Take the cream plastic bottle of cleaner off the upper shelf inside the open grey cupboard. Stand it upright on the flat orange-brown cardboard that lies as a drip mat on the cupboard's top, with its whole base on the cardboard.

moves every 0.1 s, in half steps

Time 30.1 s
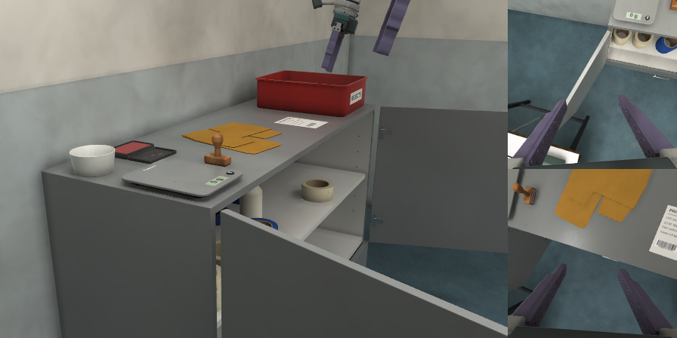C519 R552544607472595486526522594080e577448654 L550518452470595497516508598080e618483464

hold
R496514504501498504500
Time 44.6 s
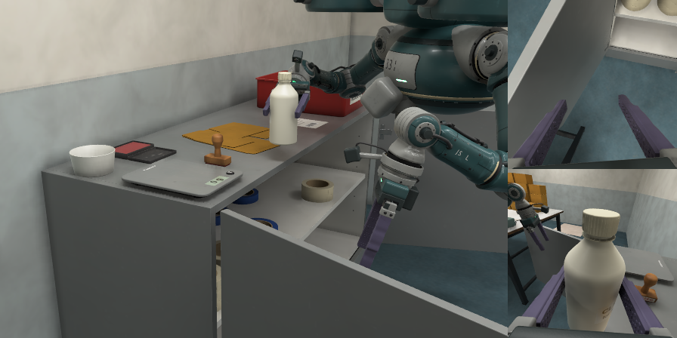C519 R516563554471529409405500530066e575558644 L550605452470595498516507598080e618570464

R423490579500522500500
R426496582499522501500
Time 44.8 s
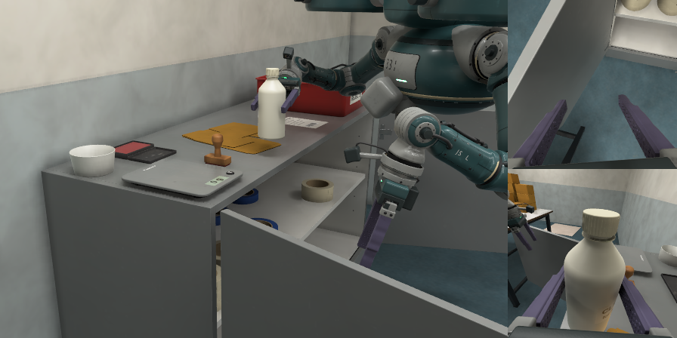C519 R509562563465528411407500537066e576557645 L550605452470595498516507598080e618570464

R426502585500524500500
R429504585500524500500
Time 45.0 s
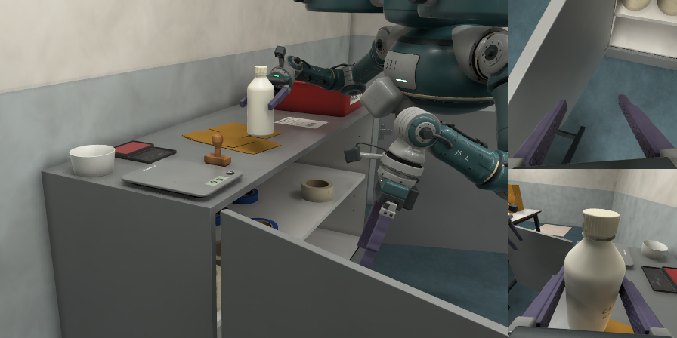C519 R503562569459528413409500542066e576557645 L550605452470595497516507598080e618570464

R429506585500526500500
R429508588500526500500
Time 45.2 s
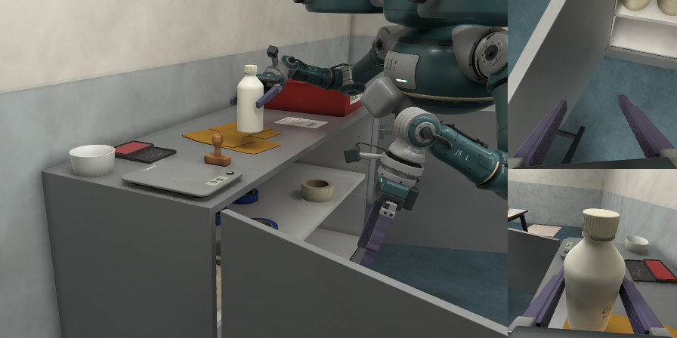C519 R494563580450528418414500552066e576557645 L550605452470595497516508598080e618570464

R430510589501526499500
R433510589500526500500
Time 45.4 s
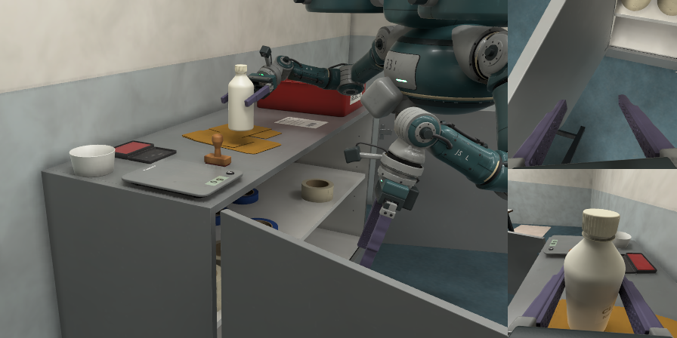C519 R488563589444528422419500559066e575556645 L550605452470595497516508598080e618570464

R433514592501526501500
R436514589501524499500
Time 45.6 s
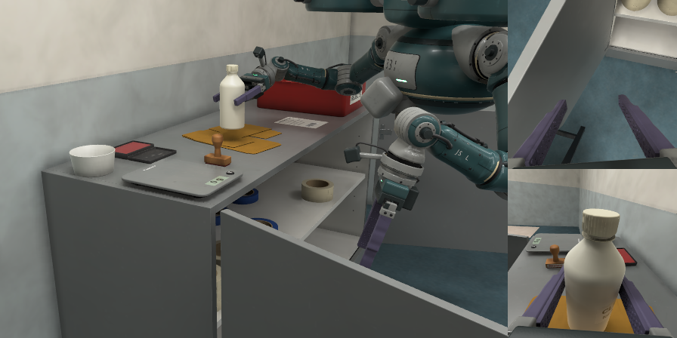C519 R483564596439527426423500564066e574556645 L550605452470595497516508598080e618570464

R446512577501522499500
R457510562501518499500
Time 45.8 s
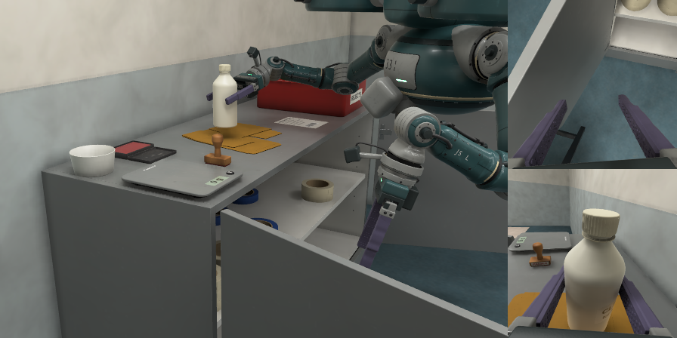C519 R476566605433528432429500570066e572555644 L550605452470595497516508598080e618570464

R476510536
R491504514500504500500
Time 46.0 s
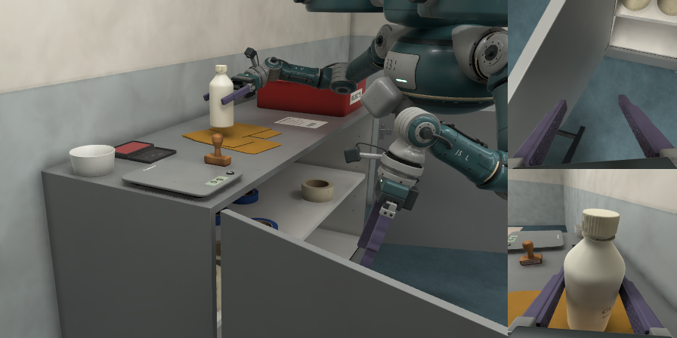C519 R474566608431528433431500572066e570555644 L550605452470595497516508598080e618570464

R499502501
hold
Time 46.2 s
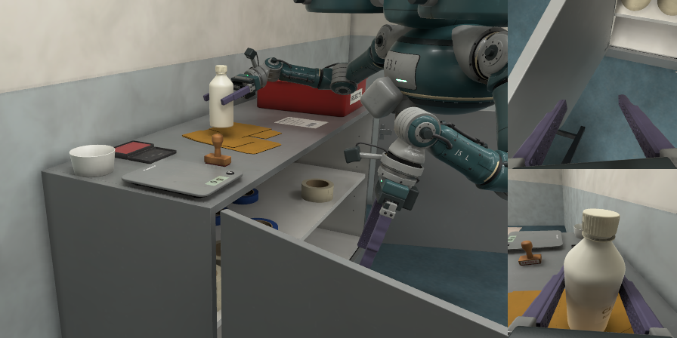C519 R474566608431528434431500572066e570555644 L550605452471596497516508598080e618570464

hold
R500508500
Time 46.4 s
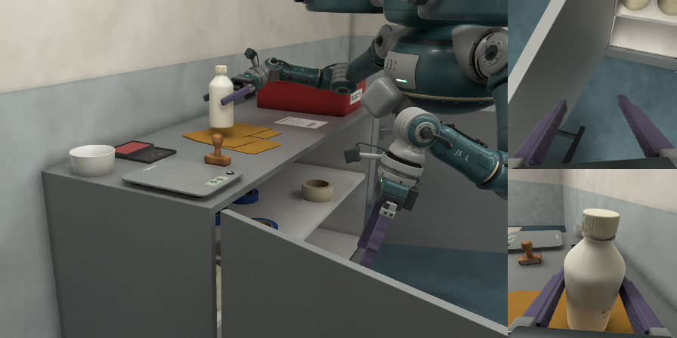C519 R474567608431528434431500572066e570555643 L550605452470596497516508598080e618570464

R500516500
R499526499501500499500
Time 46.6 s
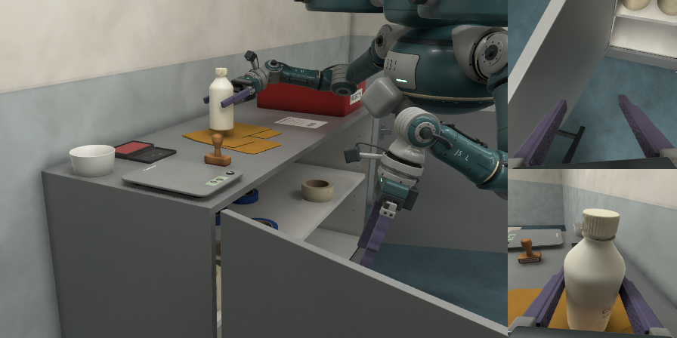C519 R474569608431528434431500572066e571556643 L550605452470596497516508598080e618570464

R497528500
R497524500
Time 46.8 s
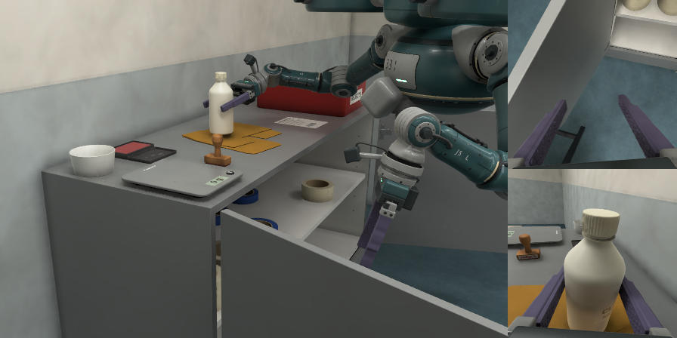C519 R473572608431529434431500572066e570557642 L550605452470596497516508598080e618570464

R500518500
R500512500
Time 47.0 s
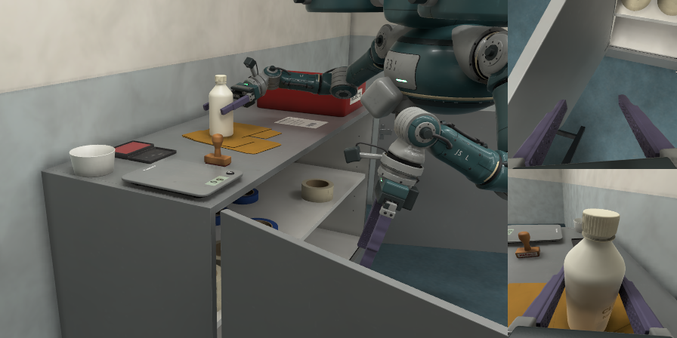C519 R474574608431529434431500572066e570558641 L550605452470596497516508598080e618570464

R499508501
R499504501
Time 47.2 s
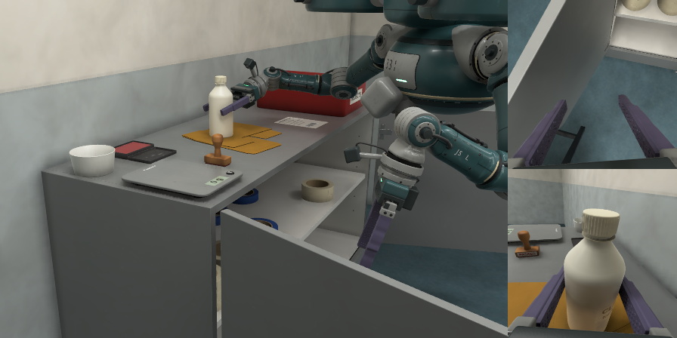C519 R473574608431529434431500572066e570558641 L550605452470595497516508598080e618570464

hold
hold
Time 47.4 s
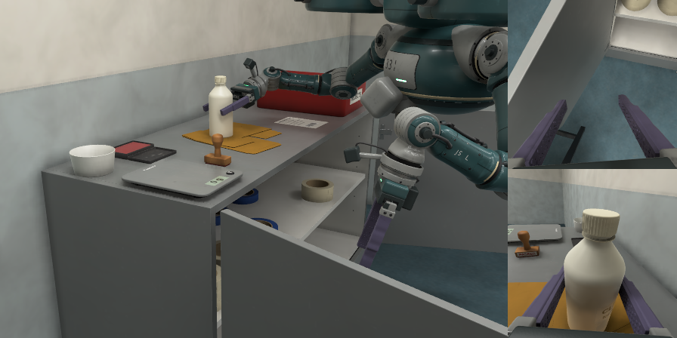C519 R473574608431529434431500572066e570558641 L550605452470595497516508598080e618570464

R500506500501502501514
hold
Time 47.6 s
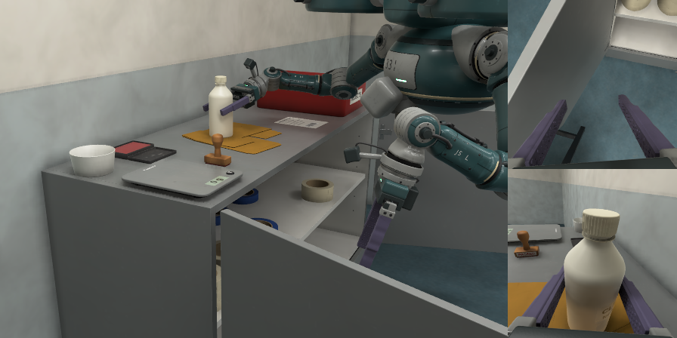C519 R473574608430528434431499573066e570558641 L550605452470596497516508598080e618570464

R500506500501500499500
hold
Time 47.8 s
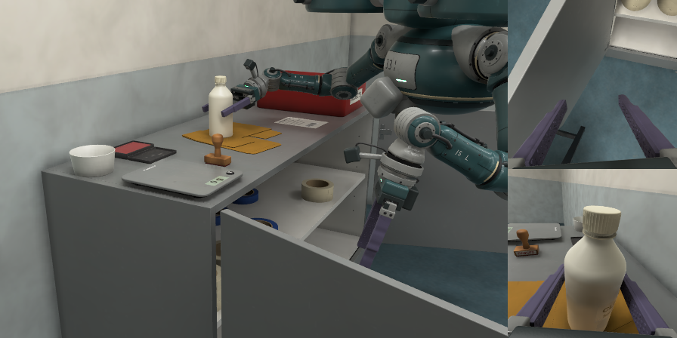C519 R473575608430529434431500573078e570558641 L550605452470596497516508598080e618570464

hold
hold
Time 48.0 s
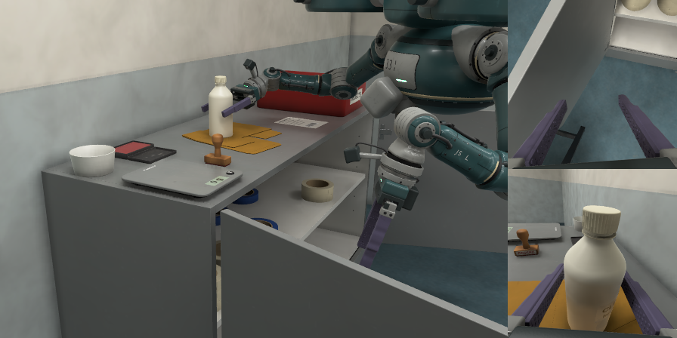C519 R473575608430529434431500573080e570558641 L550605452470596497516508598080e618570464

R511494509
R529486525
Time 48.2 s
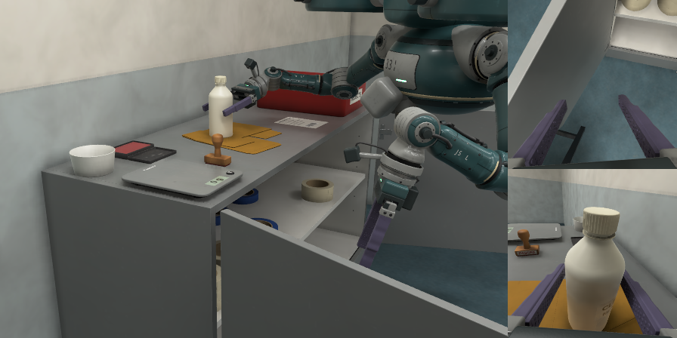C519 R475574609430529434431500573080e571558642 L550605452470595497516508598080e618570464

R551480546
R566472562e557494526
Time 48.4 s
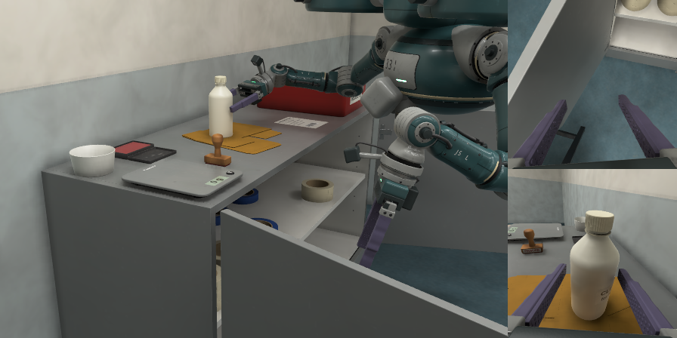C519 R480571615430529435431500573080e575557644 L550605452470596498516507598080e618570464

R574468571
R577466571
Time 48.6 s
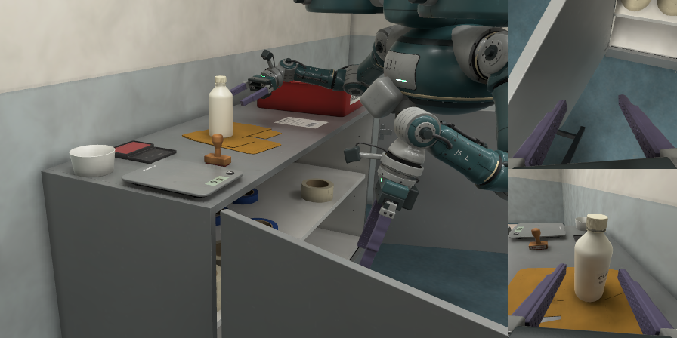C519 R486569620430529435432500573080e582557647 L550605452470596498516507598080e618570464

R572468566
R560474556
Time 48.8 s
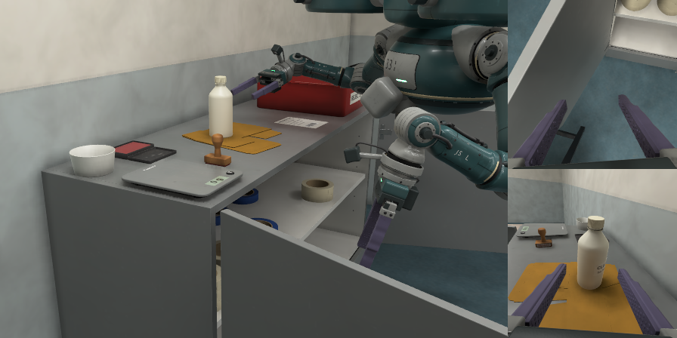C519 R494566627430529435432500573080e587556649 L550605452470596498516507598080e618570464

R540482537
R518492516
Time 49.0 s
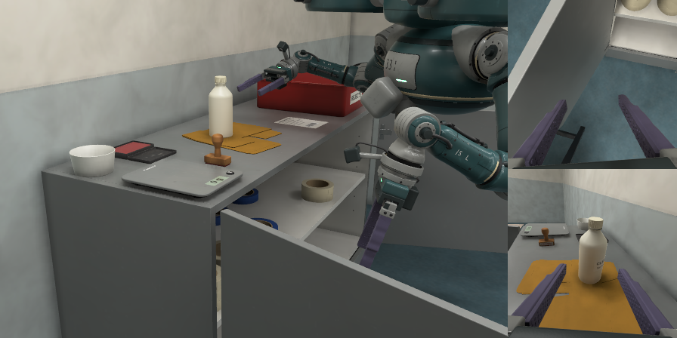C519 R499563632430529435431499573080e590555649 L550605452470596498516507598080e618570464

hold
R500500500
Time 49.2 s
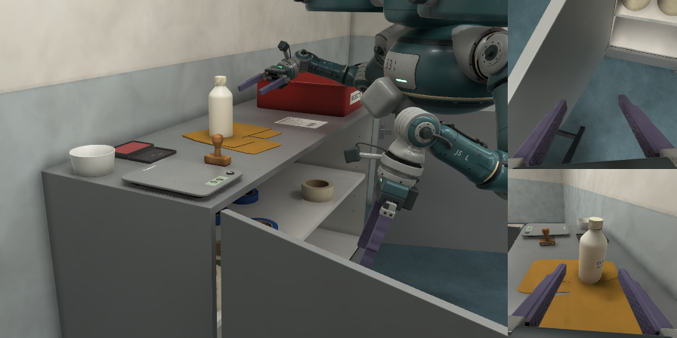C519 R499563632430529434431500573080e590555649 L550605452470596497516508598080e618570464

hold
hold
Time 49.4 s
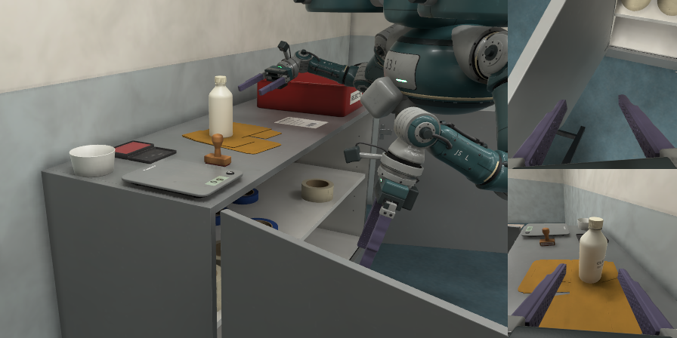C519 R499563632430529434431500573080e590555649 L550605452470596497516508598080e618570464

hold
hold
